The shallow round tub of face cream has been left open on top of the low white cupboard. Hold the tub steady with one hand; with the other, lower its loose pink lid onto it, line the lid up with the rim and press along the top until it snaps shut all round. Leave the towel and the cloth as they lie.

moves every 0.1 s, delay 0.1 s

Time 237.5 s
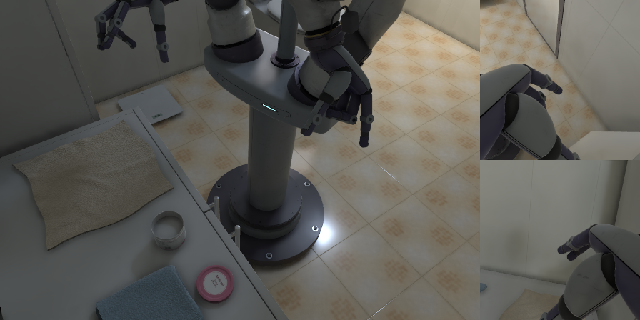C549 R448602417490570429423450461106t516488636i528615637m505616638r489540607 L542612367478577440414455474071t517512636i528386637m506463599r489469589

Rr500495488
Rr500497492 Li500501500
R500504495499499498500t500505501i500495501m500495500 L497503497499505499500t500494501i499508501
R501511487498498494500 L491508492496512497500t500489501
R502520477497497491500t500505501i499495500m500495500 L484513485494516495500t500492501i499507501
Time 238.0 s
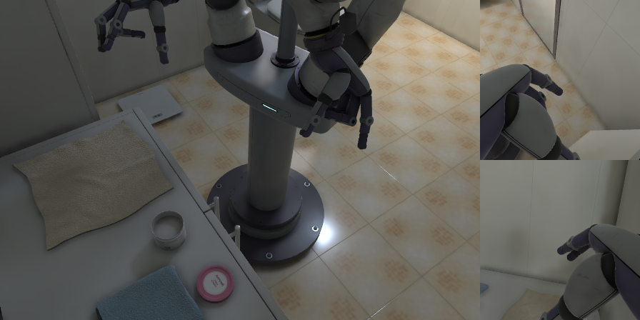C549 R448603415493569428422451461106t517490636i528612638m505613638r489531588 L541613366476576440413456479065t517509636i528391638m506463599r489469589

R503526470497496491500t500505500i500496500m500495500 L479517481494518495500t500495500i500505500
R504530465497496491500t500505501i500499500m500498500 L476520477494518495500t500499500i500502500m500501499
R504532462496496491500t500514502i500495501m500494500r500499496 L474521475494518496500t500490501i499509501m500501497r500501497
R504534460496496491500t500502500i500499500m500498500r500499500 L473522474494518496500t500498500i500502500m500500499r500500499
R505534460497496491500t500507500i500495500m500495500r500499498 L473522475494518495500t500493501i500507501m500500499r500500499
